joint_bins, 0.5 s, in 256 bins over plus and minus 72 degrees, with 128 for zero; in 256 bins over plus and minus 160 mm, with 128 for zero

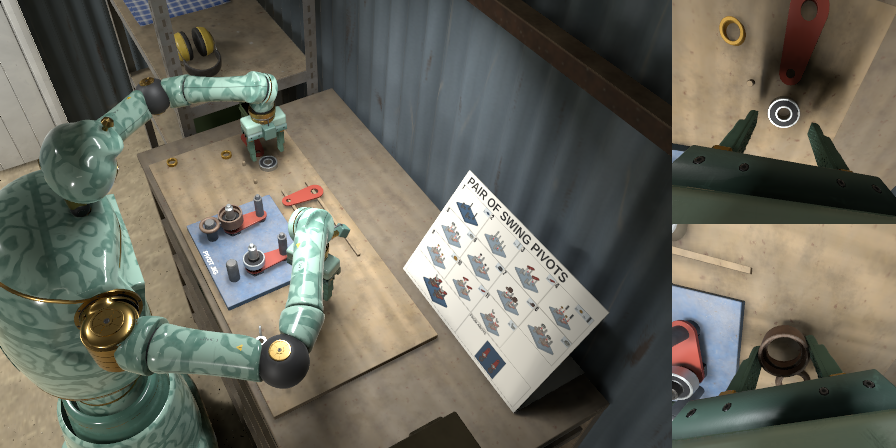R joints 105 42 -86 103 -126 116 -6, 516 -190 66, 0 0 -100, 48 -88 0, 60. L joints 99 43 -77 83 130 -125 -4, 586 276 69, 0 0 -100, 100 4 0, 70. Torso joints 229. Base. Camera 207 -960 1233, 28 59 -75, 90 -44 -1

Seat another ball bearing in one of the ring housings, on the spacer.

140 113 139 134 131 149 163 115 128 128 128 128 128 128 128 163 127 128 128 128
